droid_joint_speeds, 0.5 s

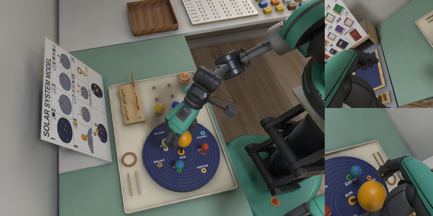R joints 49 19 -29 109 31 -98 16, 542 -83 155, -3 -3 -100, 92 39 -4, 68, tips 14 5 124, 24 88 125, 6 88 125, -10 41 66, -22 39 59. L joints 71 76 -25 136 81 -100 52, 404 252 320, 0 0 -100, -100 -1 0, 96, tips 15 12 123, 21 -106 124, 4 -106 125, -12 -107 122, -28 -104 102. Torso joints 203. Base. Camera 717 257 911, -17 -52 -84, -94 34 -2

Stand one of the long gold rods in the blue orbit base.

[0.10, -0.03, 0.02, -0.01, 0.04, -0.10, 0.01, 0.28, 0.000, 0.000, 0.000, 0.000, 0.000, 0.000, 0.000, 0.000, 0.000, 0.000, 0.000, 0.000, 0.000, 0.000, 0.000, 0.00, 0.00, 0.00, 0.00, 0.00, 0.00, 0.00, 0.00, 0.000, 0.000, 0.000, 0.000, 0.000, 0.000, 0.000, 0.000, 0.000, 0.000, 0.000, 0.000, 0.000, 0.000, 0.000, 0.000, 0.000, 0.000, 0.000]
